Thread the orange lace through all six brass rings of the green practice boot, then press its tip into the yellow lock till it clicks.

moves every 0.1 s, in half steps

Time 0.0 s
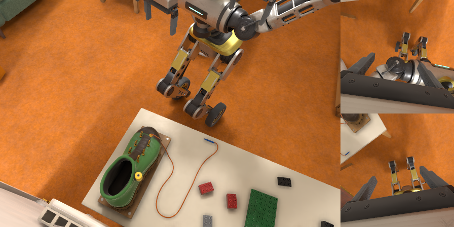C559 R494633423500600500426500568110e461592485 L567619420500600500426500567110e633594426

hold
B505500505
B516500517
B531501533
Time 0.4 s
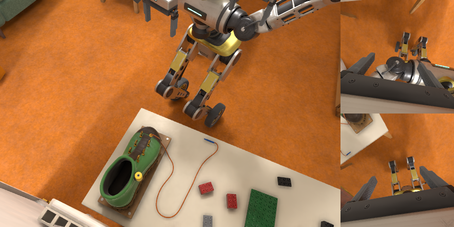C559 R494633418500600500424500565110e459592481 L567618418500600500424500565110e632594426

R499502496 B545502548
B554503557
B557503561
B555503558
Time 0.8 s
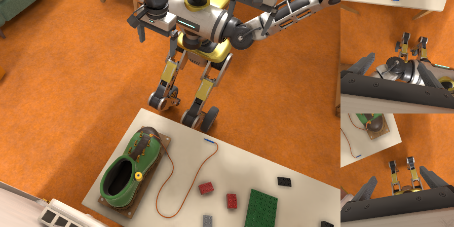C559 R493633391500600500414500552110e448592450 L564619403500600500414500551110e628594423

L501500502 B548502551
B536501538
B520501522
hold
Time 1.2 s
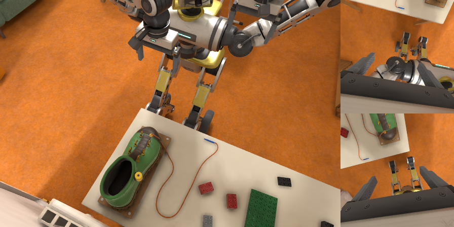C559 R494634375500600500410500543110e443592426 L564619395500600500410500543110e625594420

R501498504
hold
L499500498
hold
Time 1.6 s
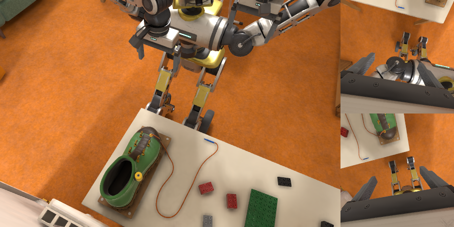C559 R494633376500600500410500543110e443592426 L564619395500600500410500543110e625594420

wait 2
R503502500
R508504501501500494500
R521508504503502488500
R531510506503504482500
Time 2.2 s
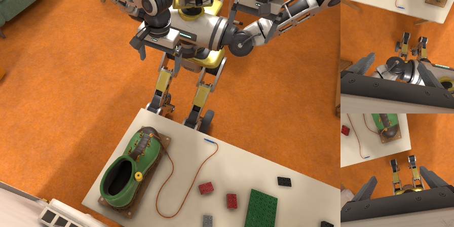C559 R496634377504600501410504544110e443593426 L564619395500600500410500543110e625594420

R542512508505504478500
R553512512508506471500e489512493
R565510515511508463500e487514493
R573504518515512458500e481520489
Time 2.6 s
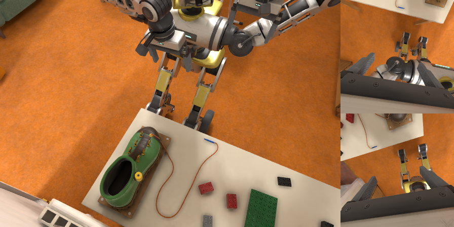C559 R505636379521598504414517547110e440595424 L564619395500600500410500543110e625594420

R579496522518516452500e479526486
R583486524523520449500e477530487
R583472524528524445500e476532486
R582456519532528441500e474534487
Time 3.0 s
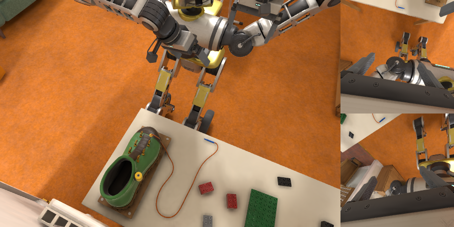C559 R525634384560579513434539564110e436601421 L564619395500600500410500543110e625594420

R577438513538530439500e474536487
R567424503546534438500e474538487
R551410487551538436500e474538490
R534400468556542435500e474538493
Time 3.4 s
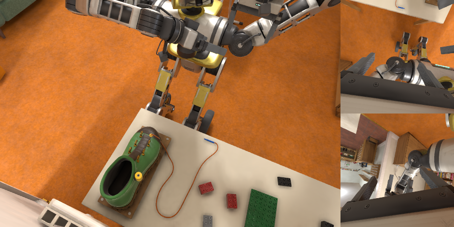C559 R539618384591539513472536589110e431608418 L564619395500600500410500543110e625594420

R515394448561546436500e475538494
R492396429565548438500e473538496
R469404412568548438500e475538497
R448420399571548438500e476538499
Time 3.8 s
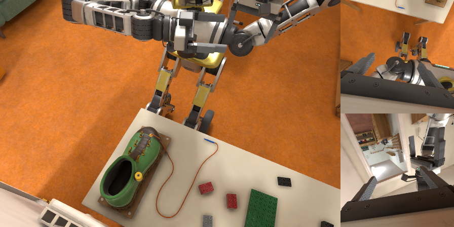C559 R539599373600498491509500600110e426616418 L564619395500600500410500543110e625594420

R429440388575548440500e478534502
R412464383578548443500
R402492386580548447500
R394522395581546448500e481536502
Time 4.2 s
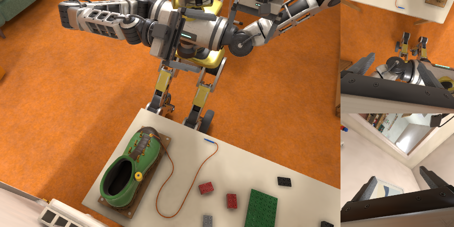C559 R520588346579475444528433569110e421622419 L564619395500600500410500543110e625594420

R392550409583544450500e481540502
R396574424584540454500e482538504
R403592442582538458500e484532505
R410604464581536464500e485528507
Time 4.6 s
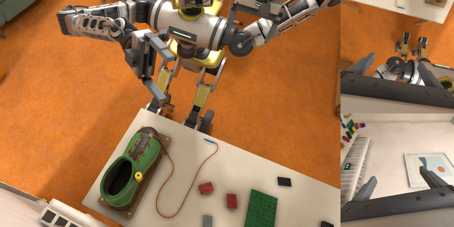C559 R498603330551497414510401509110e417630420 L564619395500600500410500543110e625594420

R420612487579532468500e485526510
R433614505574528472500e486528508
R442612520573526476500e488528507
R452606536569524481500e489520509
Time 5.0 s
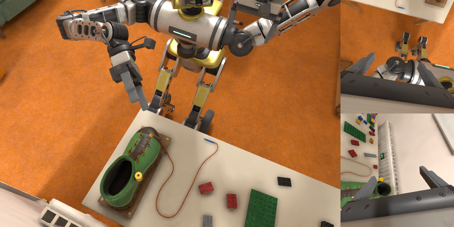C559 R483627330536537414484412456110e414636421 L564619395500600500410500543110e625594420

R460598547564520485500e492520506
R465586553560516488500e492520506
R471574556555514489500e494518505
R476564557549512491500e493510508
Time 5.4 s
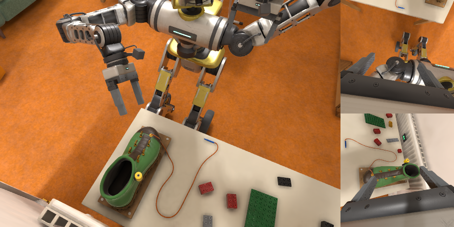C559 R476644340532565431470438428110e412641423 L564619395500600500410500543110e625594420

R481554556542510495500e493512508
R484542551537508499500e497512502
R486532544532504498500
R490524536524504499500
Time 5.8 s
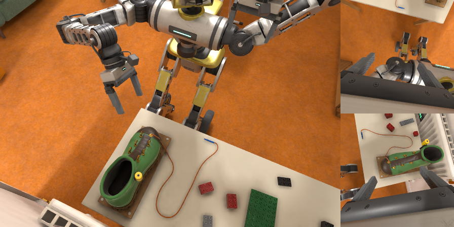C559 R472655353531583453462465414110e411643425 L564619395500600500410500543110e625593420

R491518527517504499500
R495510519513502500500
R497506510
hold
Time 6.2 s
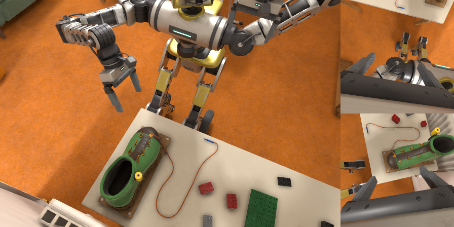C559 R471658357530587461460474412110e410643425 L564619395500600500410500543110e625593420

hold
hold
hold
L502502493500494503500
L504506479502486509500
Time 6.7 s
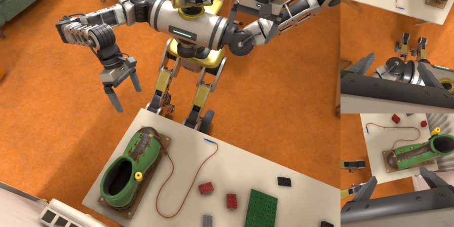C559 R471658357530587461460474412110e410643425 L564619394498600500408499540110e625594420

L507510464504476515500
L510516448506466521500
L513524433509456524500e532544467
L515536422513450526500e535554457
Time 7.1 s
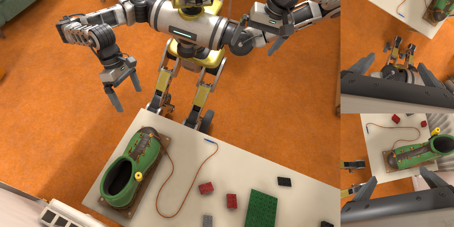C559 R471658357530587461460474412110e410643425 L566622384485599503403485518110e631600415

L514548412517444528500e535562454
L511562407521438527500e535568451
L507578405527436524500e532576447
L499592409531438524500e525580444
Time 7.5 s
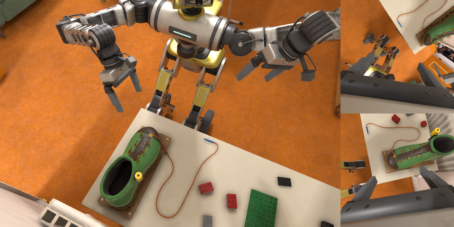C559 R471658357530587461460474412110e411643425 L568638363461592508412466466110e638614404

L490606416535440518500e519584444
L478614428537444514500e511586443
L468620441539448510500e502584445
L461620454538454506500e496578450
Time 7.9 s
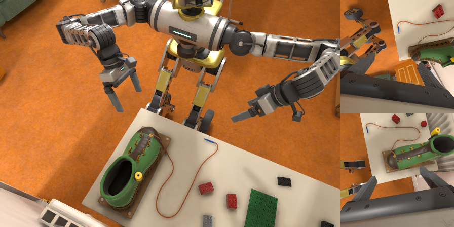C559 R471658357530587461460474412110e410643425 L564659349449585514434472430110e640633392

L455614469535460503500e490572452
L451604483531468501500
L452590495527476499500
L460576501522480498500
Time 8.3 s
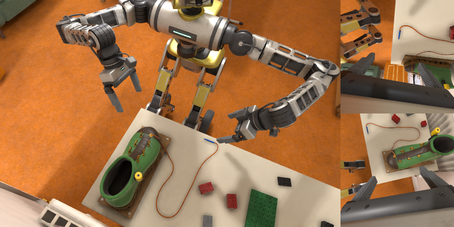C559 R471658357530587461460474412110e411643425 L553684345444580522455494411110e637648382

L468558502516486498500e489530480
L477538503512492498500
L487518500504496499500
L496506501
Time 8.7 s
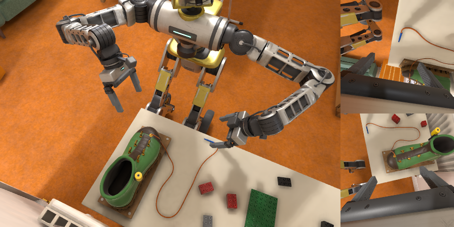C559 R471658357530587461460474412110e410643425 L549691346443579525460500408110e635653379

hold
hold
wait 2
L501514502500500500460
L501530502500498500460
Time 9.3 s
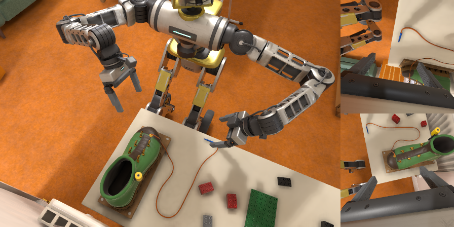C559 R471658357530587461460474412110e410643425 L549691346444579524461500408092e635653379

L501548502500498500460
L501556502500500500460
L501550502500500500474
L500534500
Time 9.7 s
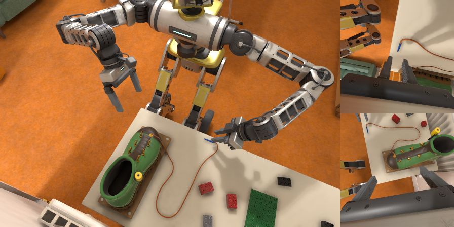C559 R471658357530587461460474412110e410643425 L549702346443579524461500408026e635654380

L500516500500500500500
hold
L500500500
hold
L500502500500500500496
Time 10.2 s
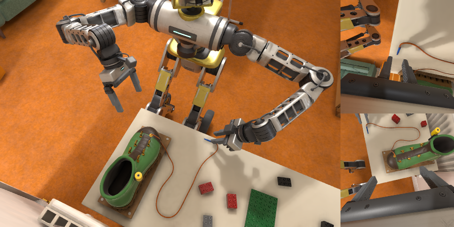C559 R471658357530587461460474412110e410643425 L549704346443579524461500408026e635654380

L498518501
L498532501
L498534501
L498530501
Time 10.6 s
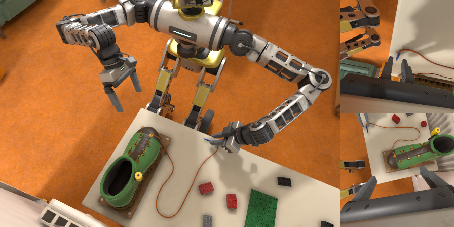C559 R471658357530587461460474412110e410643425 L549710346443579524461500408022e634656379

L500524500
L502518499
L500510500
hold
hold
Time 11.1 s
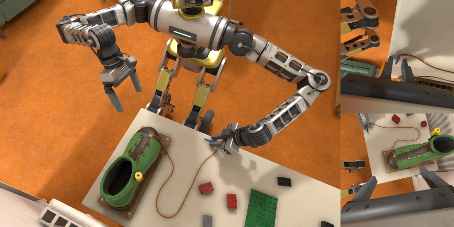C559 R471658357530587461460474412110e410643425 L549713346443579524461500408022e634657379

L500504500500500500478
hold
hold
hold
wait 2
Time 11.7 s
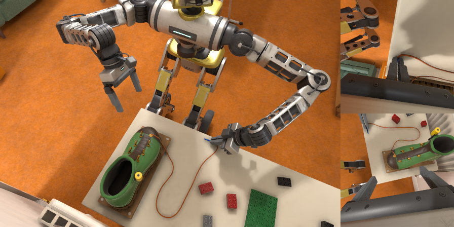C559 R471658357530587461460474412110e410643425 L549713346443579524461500408004e634657379

R498514494498498497460 L498488497
R497530487494496492460 L495466491497500500500
R495542484492496486460 L489442486494500499500
R496548482489496486460 L481430482493500498500
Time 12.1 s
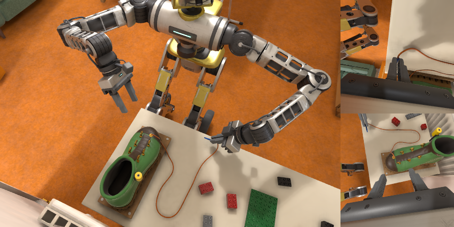C559 R470664354537583457460473412043e409649428 L547704344443580522461498408004e634656379

R497552480489496486466 L462426481490500497500
R497554480490496487500 L445426480488500497500
R498552478491496489500 L430426479486500498500e448530444
R505552478493496491500 L423430480485498497500
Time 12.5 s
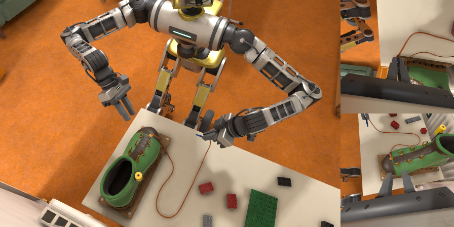C559 R470676350545576453461470413024e408659432 L535689340445582514461490408004e626662370

R513552477495498494500 L417436482485498497500
R517550479498498497500 L411442484483500498500
R516540482 L403456487482500497500
R513528484 L397470492482500497500
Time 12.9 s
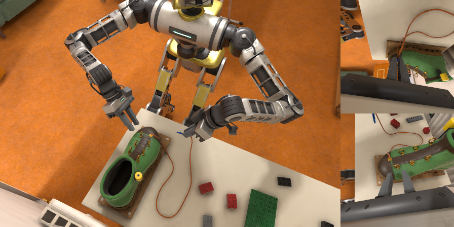C559 R473685346548574452461469413024e410665430 L515677337448585504461480410004e608665356

R507516492 L395488499483500498500
L397500502485498497500
R500500500 L408508504486498498500
L426514503489500499500
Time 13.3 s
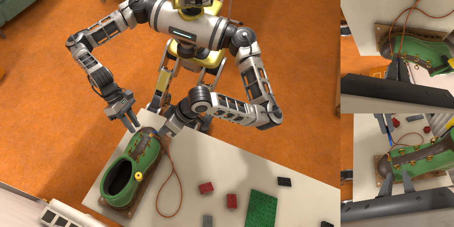C559 R474686345547574452461469413024e410666430 L495678338450586494461471413004e587664349

L450524504493500501500
L471530505
L484532505
L491528505
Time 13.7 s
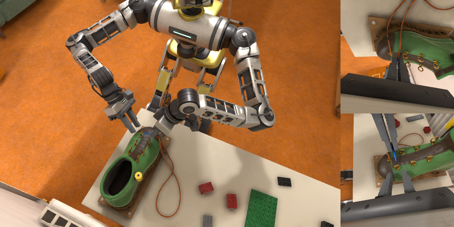C559 R474686345547574452461469413024e410666430 L489684338450586492461469413004e582667348

L494518502
L498506501
hold
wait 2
R503504498500500500492 L494502502499502498500
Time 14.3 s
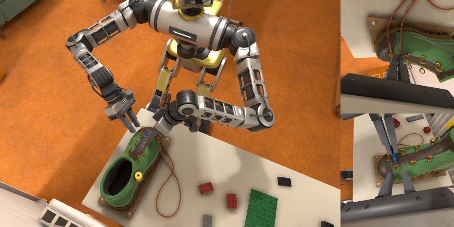C559 R474686345547574452461469413024e410666430 L488685339449586492461469413004e581668349

R508508494 L487502506
R509510493 L479504509499502498500
R509508493 L476506509
R509508495 L476506509
